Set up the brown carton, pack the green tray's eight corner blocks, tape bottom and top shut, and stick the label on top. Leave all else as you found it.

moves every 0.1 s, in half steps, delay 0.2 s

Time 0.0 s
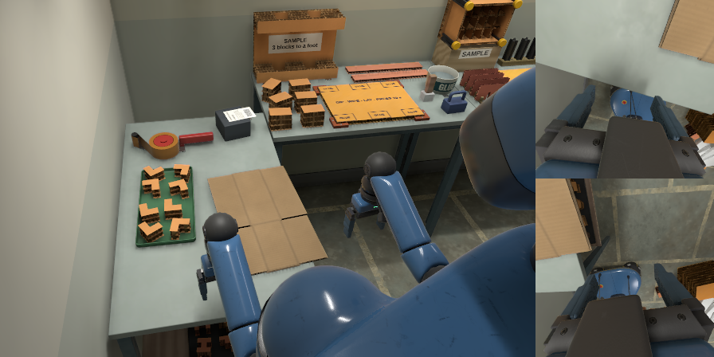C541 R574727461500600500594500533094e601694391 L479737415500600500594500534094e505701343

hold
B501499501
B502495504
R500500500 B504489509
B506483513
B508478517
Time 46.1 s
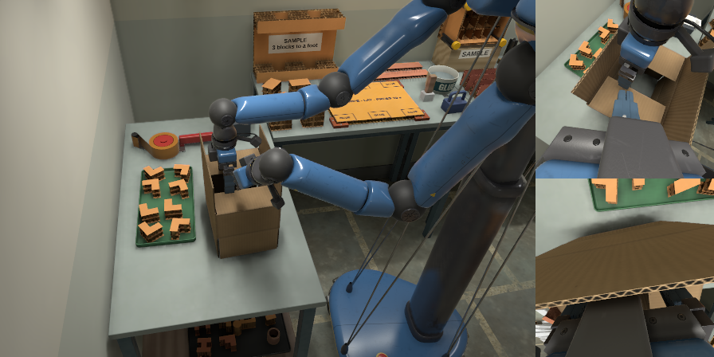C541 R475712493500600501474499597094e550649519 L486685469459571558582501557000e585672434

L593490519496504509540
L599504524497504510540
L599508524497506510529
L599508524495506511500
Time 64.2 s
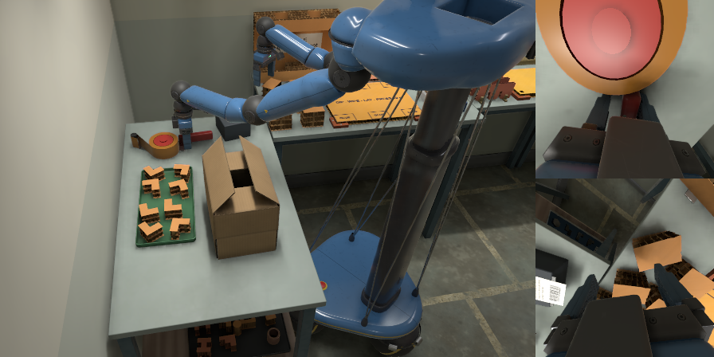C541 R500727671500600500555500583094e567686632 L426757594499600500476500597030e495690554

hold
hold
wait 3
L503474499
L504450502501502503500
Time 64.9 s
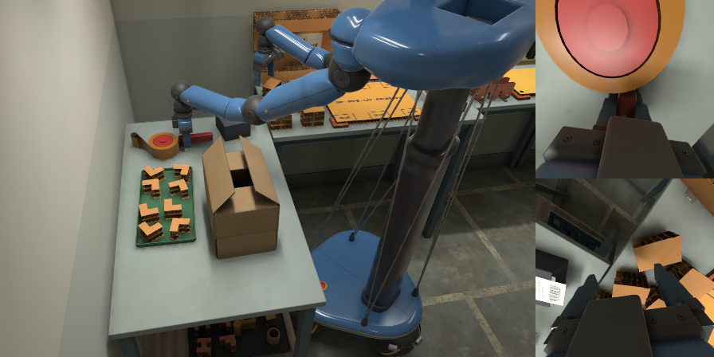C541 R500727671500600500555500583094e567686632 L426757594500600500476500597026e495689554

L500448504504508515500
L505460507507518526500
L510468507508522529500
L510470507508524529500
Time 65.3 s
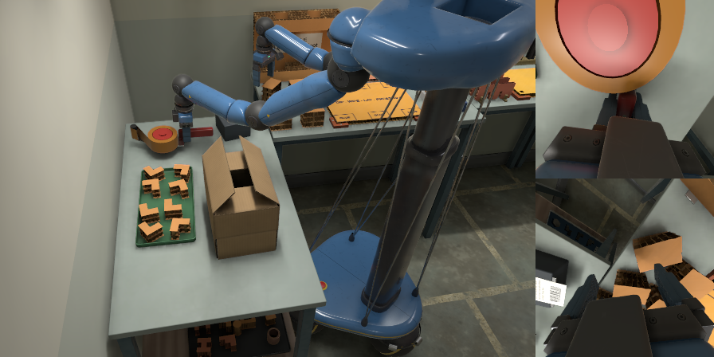C541 R499727671500600500555500583094e567686632 L427748595491600504483494598026e501697551

L511472510504526529500
L513470511502526528500
L515468510498526526500
L515466510497528525500
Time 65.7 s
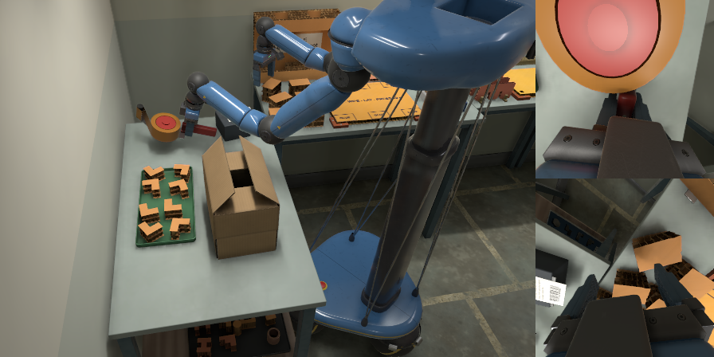C541 R499727671500600500555500583094e567686632 L430742597472595512505489599026e511706548

L517464511497530525500
L518466509495530524500
L520466510495528524500
L520464510492528525500
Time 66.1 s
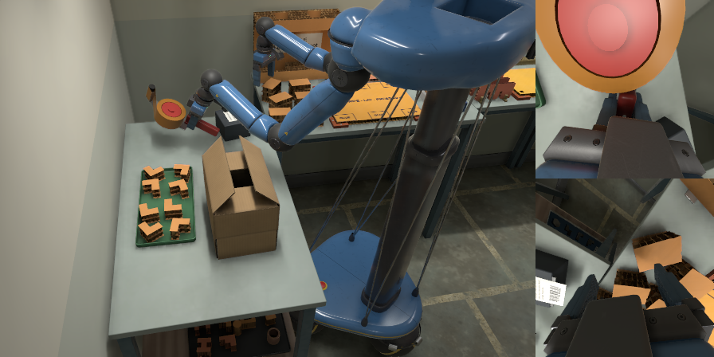C541 R499727671500600500555500583094e567686632 L433735599459589517529495596026e519711545

L520464510490528524500
L520464510490528524500
L520464510490526524500
L522464511490526524500
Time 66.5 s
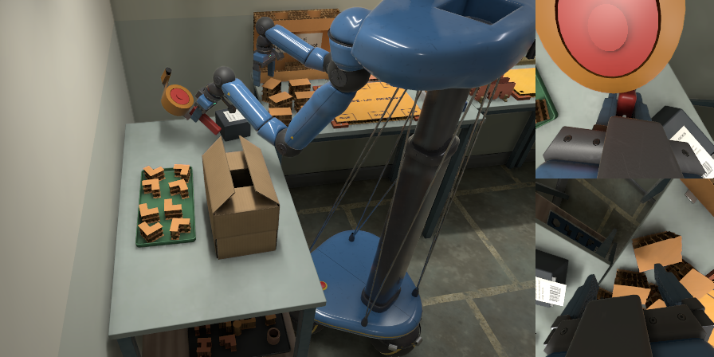C541 R499727671500600500555500583094e567686632 L438728601448582522549508587026e525714544

L520462510490526524500
R501498498498502499500 L522462511489528523500
R506492492491512500500 L522462511486526524500
R509484487483522503500 L522462511486524524500
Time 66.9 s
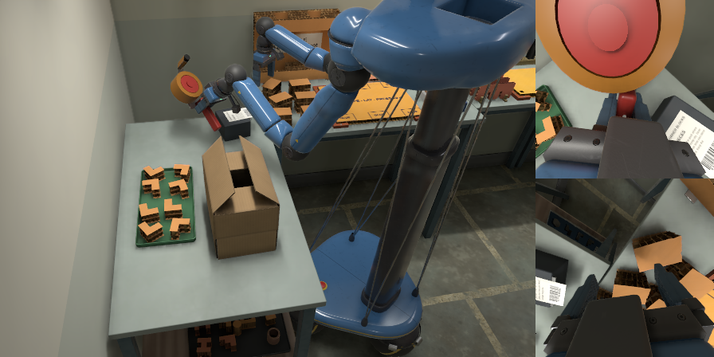C541 R499727671501600500556500583094e567685633 L442720604439574527563525573026e530717542

R507484486484528510500 L523462511488524525500
R506484487486528515500 L524462510486524524500
R505486485488528516500 L524462510485524526500
R504484487486528515500 L522460511485524526500
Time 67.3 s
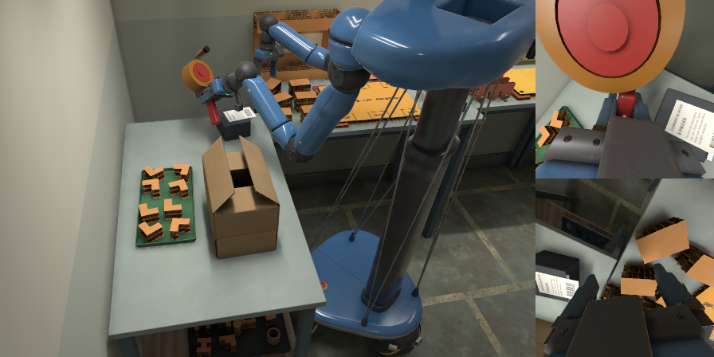C541 R501724668493599488570513570094e570688634 L447713606432566531569545556026e534718541

R504484487484528514500 L522462509485522526500
R504484487482528514500 L522460509485522526500
R504486487479526512500 L525462512484522523500
R504486487478526509500 L523462511483520525500
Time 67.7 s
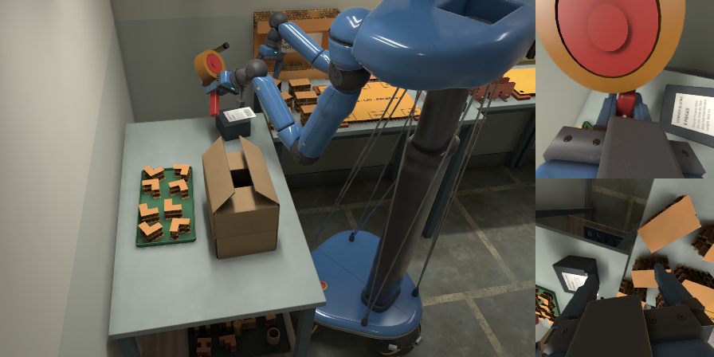C541 R501721665478596480581529551094e576693634 L452704609426556536567565536026e538720540

R504484487477526506500 L523460511483520525500
R507484486475524506500 L524460510483520525500
R505484485475524506500 L526460511483518525500
R505484485474522503500 L526460511482518527500
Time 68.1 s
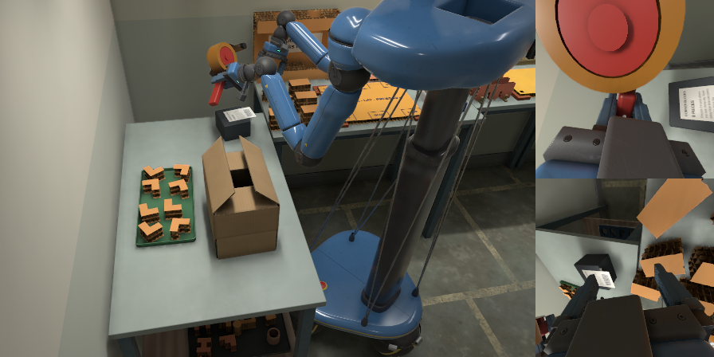C541 R502718662468589469587541528094e580696636 L457696611422547541557581515026e540720539

R506482487472522502500 L526460511482518527500
R506484487470522501500 L524460510484516528500
R507484486471520499500 L524460510484516528500
R507482486470518497500 L525460512482516527500
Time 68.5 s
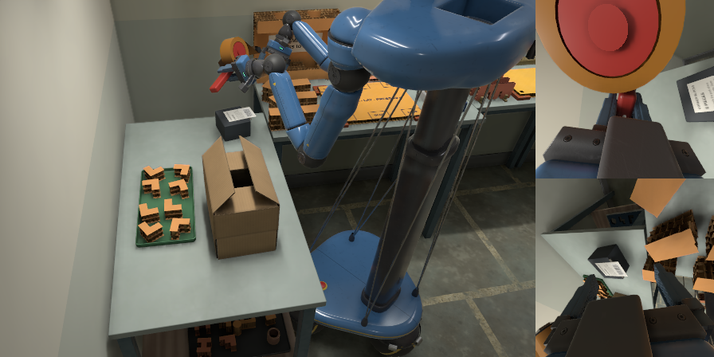C541 R503714659460581457589546503094e583698637 L462688614419537545539592495026e543721539

R507482486470518497500 L526458511482514527500
R507482486470518494500 L526458511482512527500
R507482486470518494500 L526460511482512527500
R507482486470516494500 L525460512482512527500
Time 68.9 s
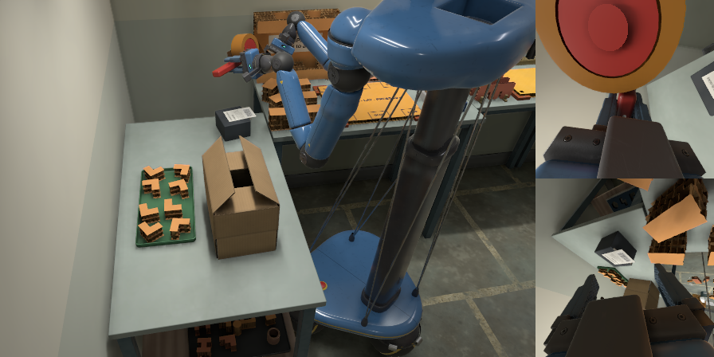C541 R505710656455571446589541480094e586699638 L468679616417527549517596477026e545721539

R510482485470516492500 L526458511481512529500
R510480485469516490500 L528458511481512529500
R510480485469514490500 L527458509481510529500
R510480485470514488500 L528458511483508530500
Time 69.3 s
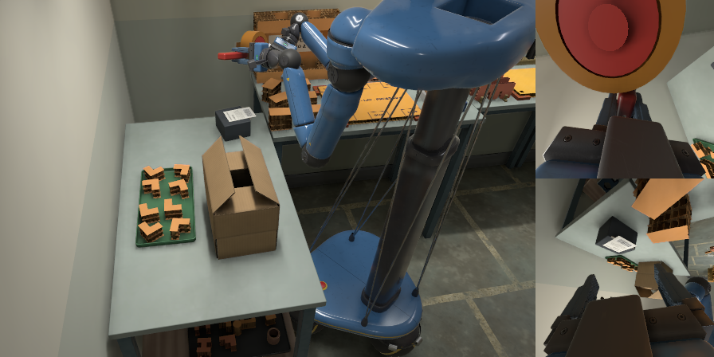C541 R507707653452560436588528460094e588700639 L474671619417517554493592460026e546721540

R510478485471514486500 L528458511483508530500
R510478485471516486500 L528458511481508529500
R509480487473520491500 L527458509481506529500
R506480487478522496500 L527460509484506528500
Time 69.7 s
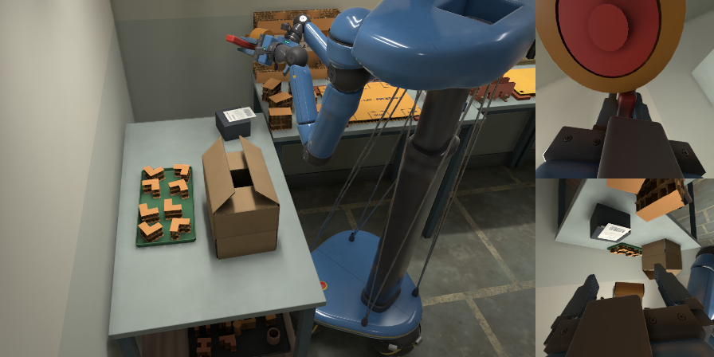C541 R508702650450550429584508446094e590702638 L480662621418506557470580448026e547721542

R504488491486514497500 L517474506492504516500
hold
hold
hold
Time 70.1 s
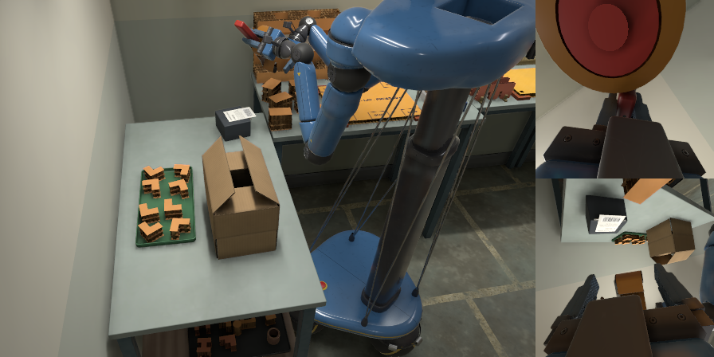C541 R509699648443544430578500437094e593705636 L483657623419500559458570442026e548720543

R500498500
hold
R501496498
hold
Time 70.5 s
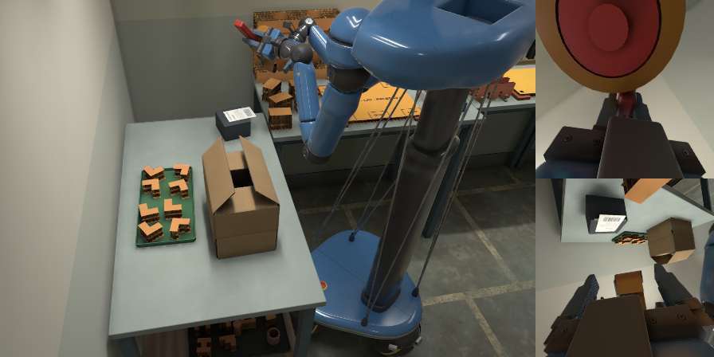C541 R509699649444543430578500437094e593705636 L483657623419500559458570442026e548720543

R500498500
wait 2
L503496499
R501488498e500490500 L503486499e500490500
R501472498e500474500 L501470498e500474500
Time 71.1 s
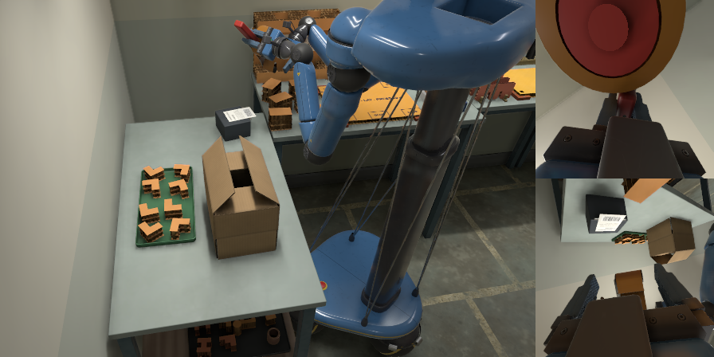C541 R509699649444544430578500437094e593705636 L483657623419500559458570442026e548720543

R501458498e500462500 L501456498e499460502
R503452499e499456502 L501450498e497456505
R503450499e499456502 L501450498e499456506
R500456500e500458500 L501456498e500458500
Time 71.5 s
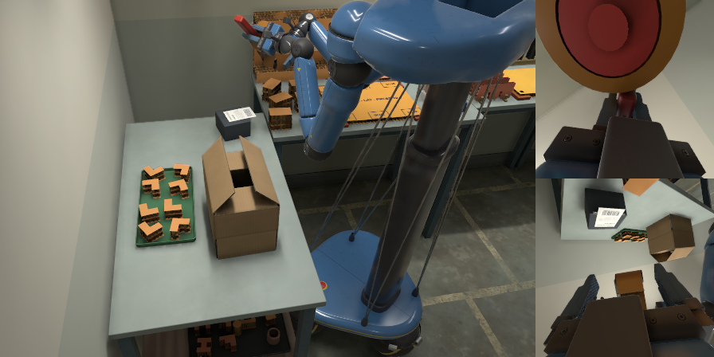C541 R509692649444543430578500437094e593697637 L483650623419500559458570443026e547713544

R500470500e502462496 L501468498e504464491
R501486498
hold
L500498500503500499500
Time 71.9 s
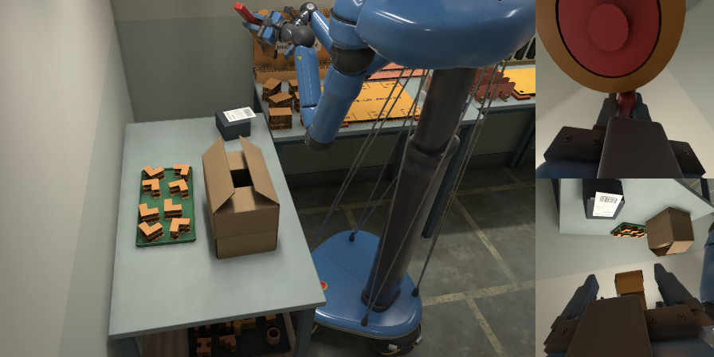C541 R509684649444544430578500437094e593689636 L483642623419500559458570443026e548705543

hold
hold
L503496499
B499500505
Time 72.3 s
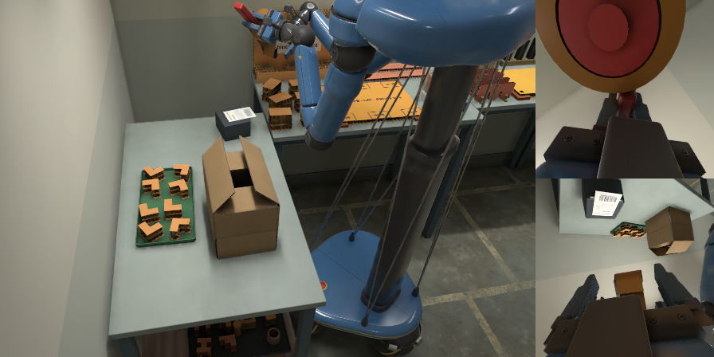C541 R509684649444544430578500437094e593690636 L483642623419500559458571443026e548705543

B498501515
B496503527
B494504537
B493505546
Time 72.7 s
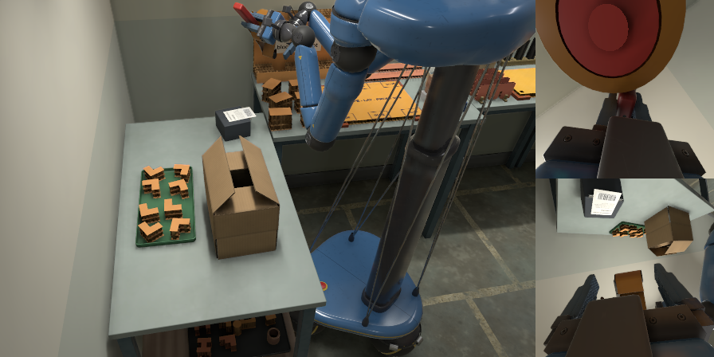C541 R506684645446543428580500440094e589690635 L481642619417500556460571441026e548705539

B492506554
B490506562
B489506568
R503498499 B488506572
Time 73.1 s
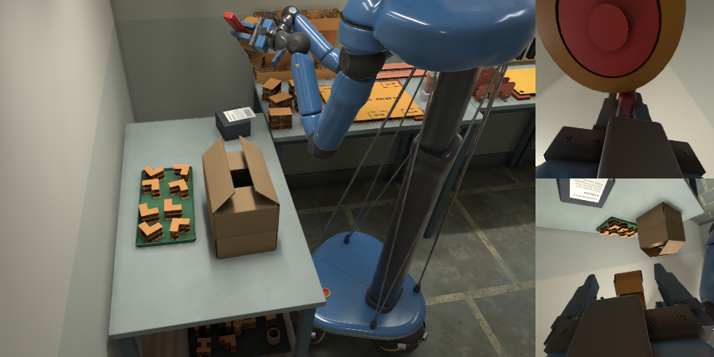C541 R493684624457543421588500452094e575690626 L472642594410500543470571436026e550705525

B488507575
B488507577
B488508578
B488507576
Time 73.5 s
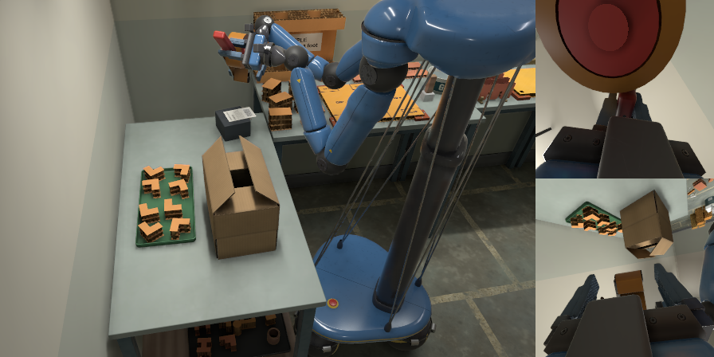C541 R479684590476543413596500473094e559690610 L466642557402500522485571431026e558705506

B489507573
B489506568
B490506562
B491505555
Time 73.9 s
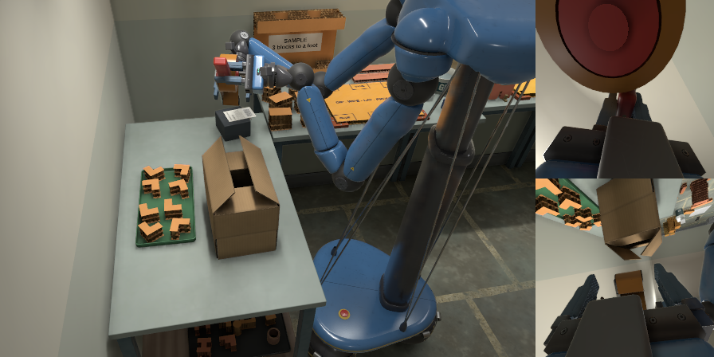C541 R474684553497544410600500497094e547690592 L468642517400500499501571429026e569705490

B493505547
B495504538
B496503528
B497501518
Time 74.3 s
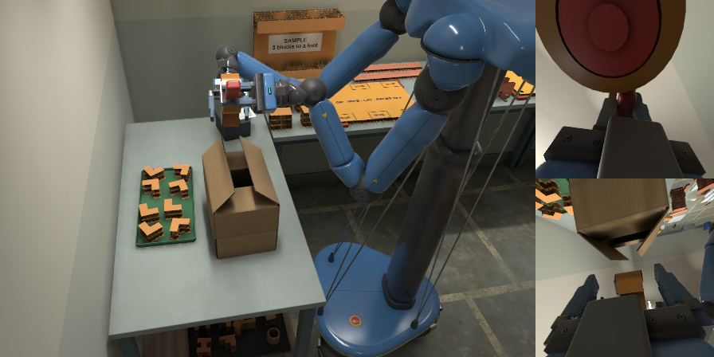C541 R475684527511544411599500513094e542690578 L476642490401500483512571430026e579705481

hold
hold
hold
hold
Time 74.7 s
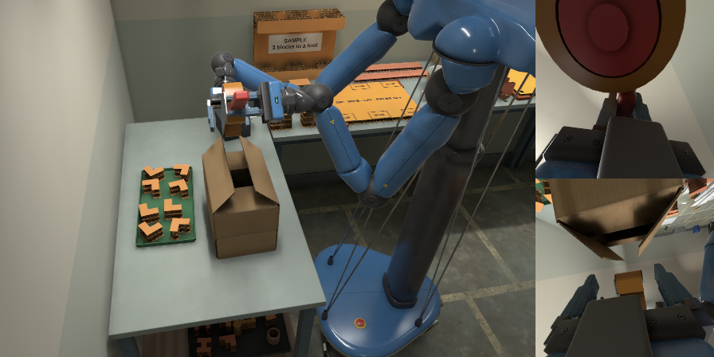C541 R476684520515544411599500517094e541690575 L478642483402500478515571431026e581705479

hold
hold
hold
hold
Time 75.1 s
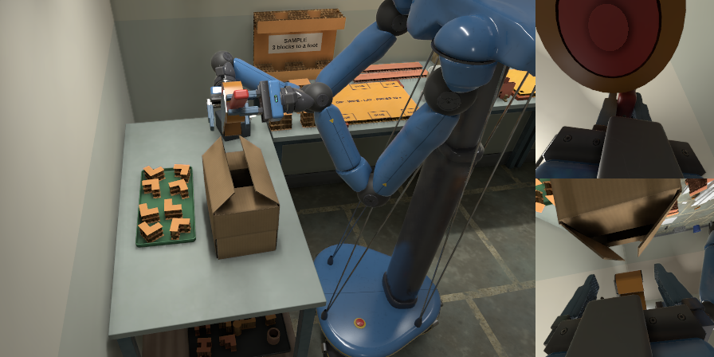C541 R476684520515544411599500517094e541690575 L478642484402500478515571431026e581705480

hold
hold
R503522499487500498500
R504544497478500496500
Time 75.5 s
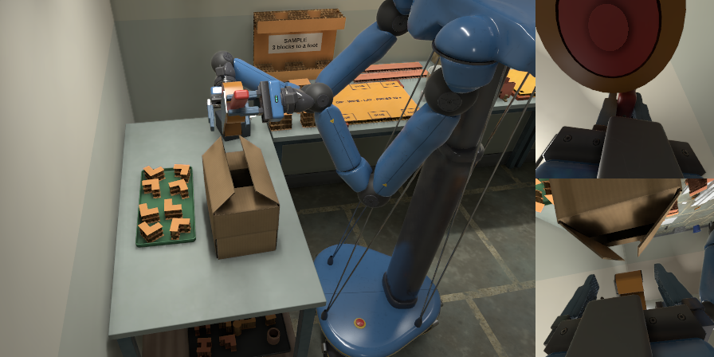C541 R476684520515543411599500517094e541690575 L478642484402500478515571431026e581705479

R505552498473500496500
R505552498473498496500
R505552498473498496500
R504552500475500497500
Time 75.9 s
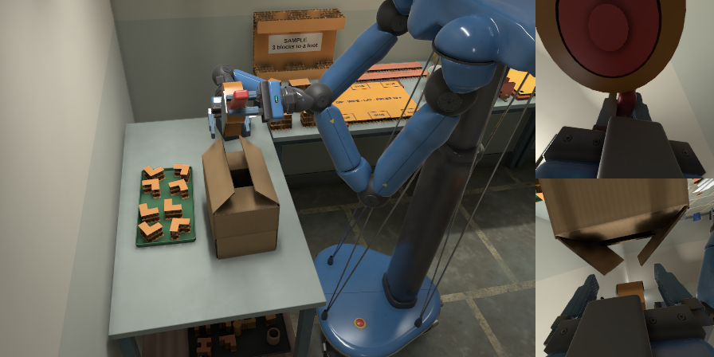C541 R477694520517528405598500517094e546693577 L478642484402500478515571431026e581705479

R504550500482500496500
R503544499488500497500
R501542498493500496500
R501540498496500498500
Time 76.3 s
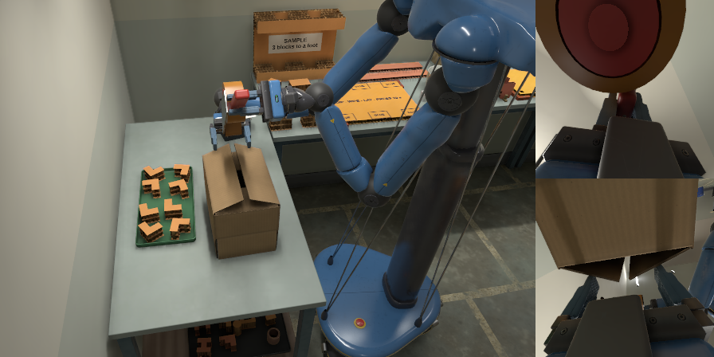C541 R477703520518510402598501518094e547694577 L479642484402500478515571431026e581705479

R501528498
hold
hold
hold
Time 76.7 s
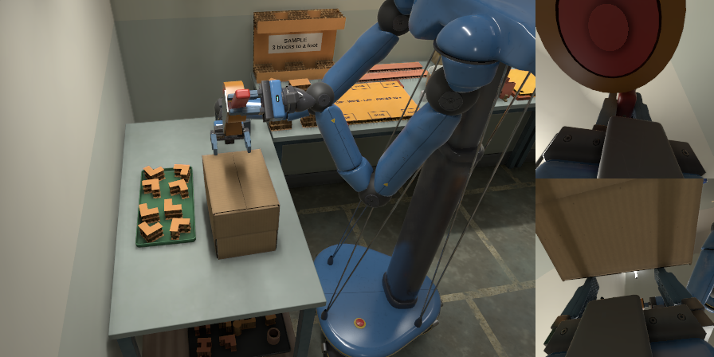C541 R478706520518503402598500518094e546693578 L479641484402500478515571431026e581705479

L490524531
L485550562502498501500
L486558573
L486554569498500499500
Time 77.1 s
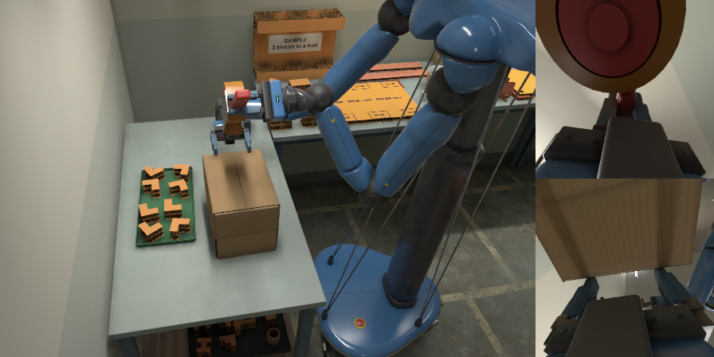C541 R478706520518503402598500518094e546693578 L478645489402500478515571431026e584706481

L485550557491500496500
L484546546483500494500
L484542541478502494500
L486540542478502494500
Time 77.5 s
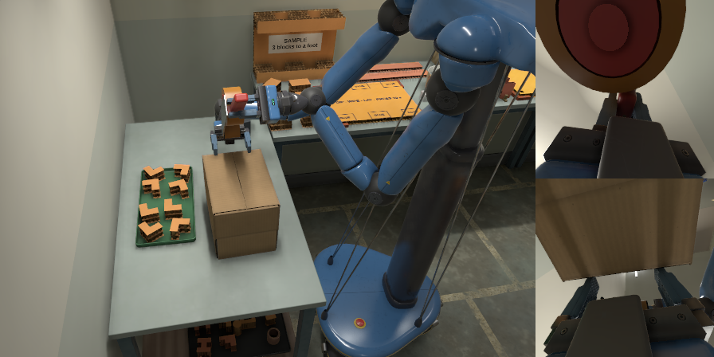C541 R478706520518503402598500518094e546693578 L476657503403500477517566427026e586706483

L488534539478500494500
L487528536478500494500
L485526535478502494500
L486524533478502496500
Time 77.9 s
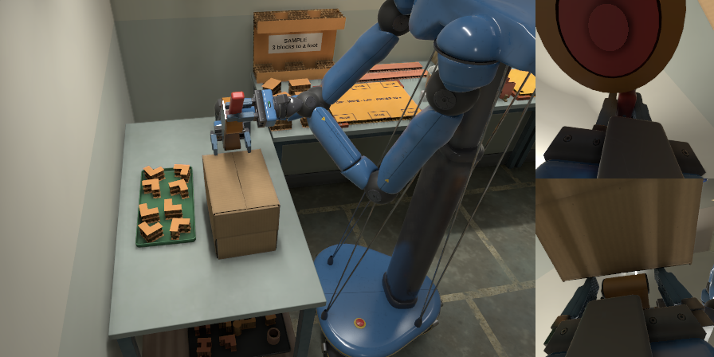C541 R478706520518503402598500518094e546693578 L474665512403500477520551416026e586706485

L490512520479500497500
L495500506482500496500
L496498498489500495500
L497498492495500497500
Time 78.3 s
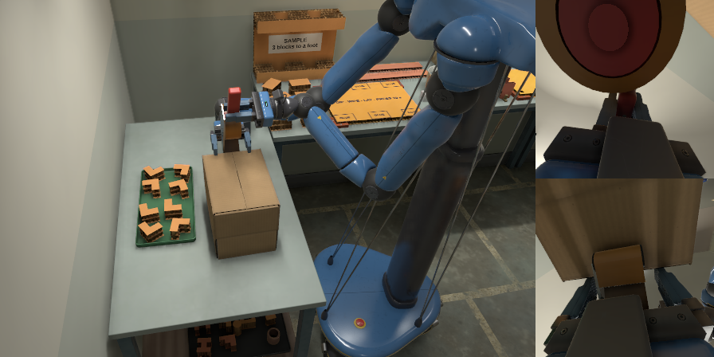C541 R478706520518503402598500518094e546693578 L473669518403499477521535409026e585705487

L498492481503500499500
L502484470510500503500
L503484466512500503500
L503488466513498502500
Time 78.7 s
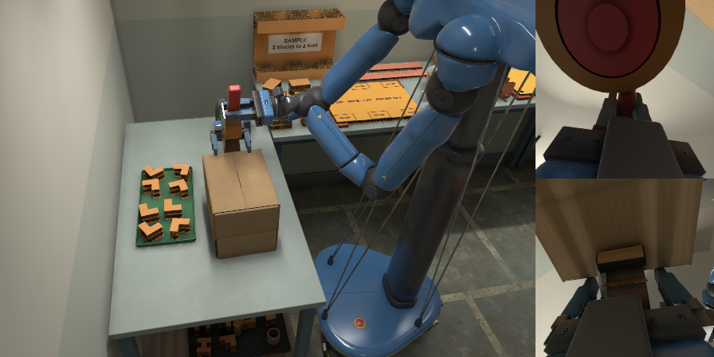C541 R478706520518503402598500518094e546693578 L473667517403500478521538410026e585706486

L501492467514498503500
L501498467514500503500
L502500468514500503500
L502502468514500503500
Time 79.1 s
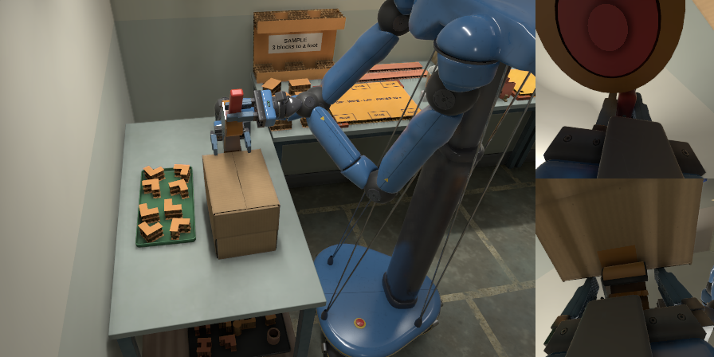C541 R478706520518503402598500518094e546693578 L474665510403500478519550415026e587707483

L502504470514500503500
L502506472514498503500
L502508472514498503500
L501508471514500503500
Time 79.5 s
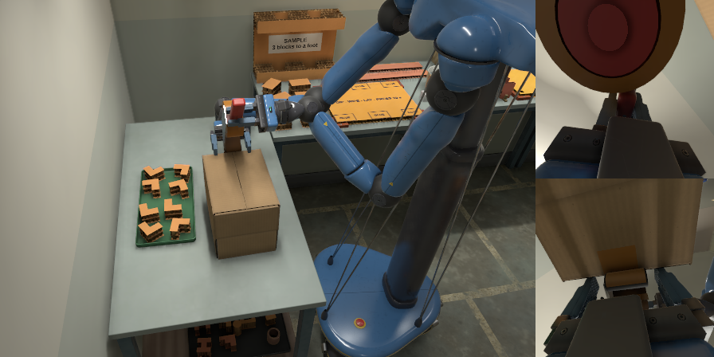C541 R478706520518503402598500518094e546693578 L476665504403500478518560422026e590708480

L502510470513500504500
L503510466512500503500
L506510456509500500500
L507510445504498500500
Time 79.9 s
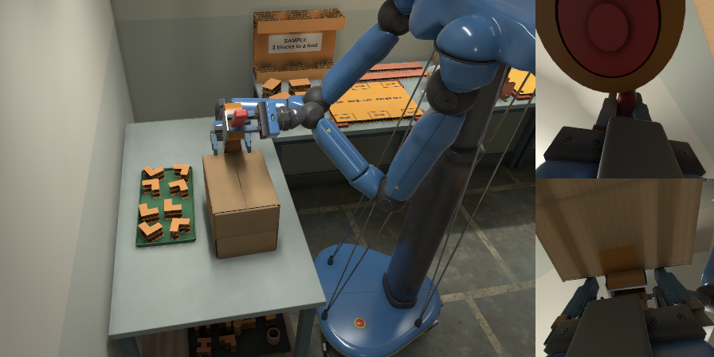C541 R478706520518503402598500518094e546693578 L477667498403499478516569429026e594708476

L508512437500498500500
L509510436500500500500
L510510434
L511510432498498499500
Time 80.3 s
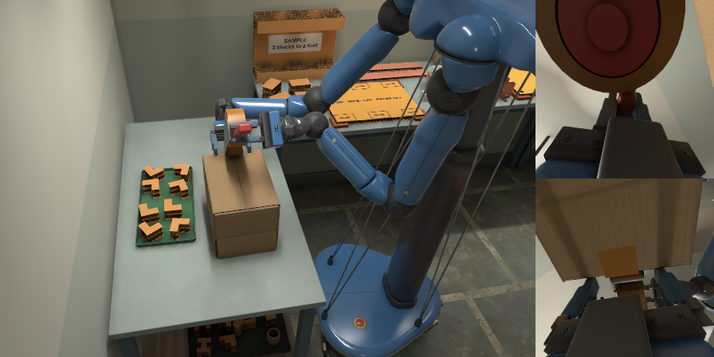C541 R478706520518503402598500518094e546693578 L480668486403500477515574434026e601709472

L510512434501498498500
L508510439
L501508461496500498500
hold
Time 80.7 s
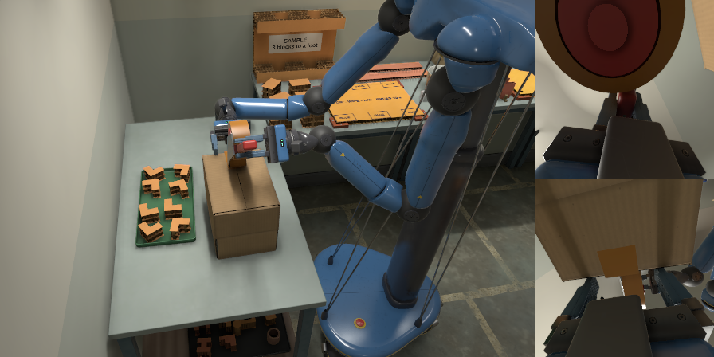C541 R478706520518503402598500518094e546693578 L484669472403500477515576437026e608709469

hold
hold
L500508473498500499500
L508510444
